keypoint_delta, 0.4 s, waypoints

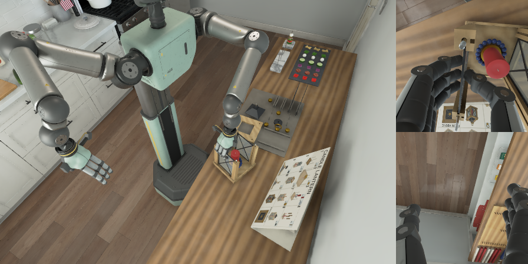R -448 765 414, 0 100 0, 97 -1 -25, 126, tips 0 -75 145, 23 74 147, 0 74 147, -23 74 147. L 74 1011 630, -10 99 -9, 77 14 63, 1, tips 0 12 144, 23 -7 146, 0 -7 146, -23 -7 146. Base. Camera 1188, -5 80 60, 100 6 0

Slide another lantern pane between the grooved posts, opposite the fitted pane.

R500500500m500500500r500500500 L500500500511503510488499492t500507500i500492500m500493500r500492500 B500500500
